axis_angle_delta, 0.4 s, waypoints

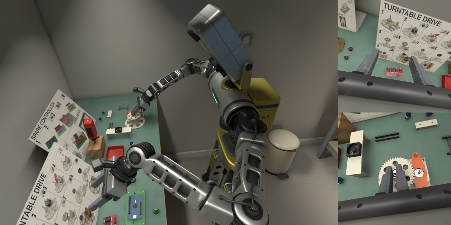R 517 -352 83, 71 7 -70, 10 -99 0, 8. L 555 357 328, 75 7 -66, 9 -100 0, 66. Base. Camera 330 731 902, -3 -79 -61, -100 8 -6

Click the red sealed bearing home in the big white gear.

right position: 0.1 0.0 -0.1; rotation: 0.36 0.89 0.28 0.7; gripper: 0.9
left position: 0.2 -0.1 0.0; rotation: -0.37 0.43 -0.82 0.4
base: 0.0 0.0 0.0
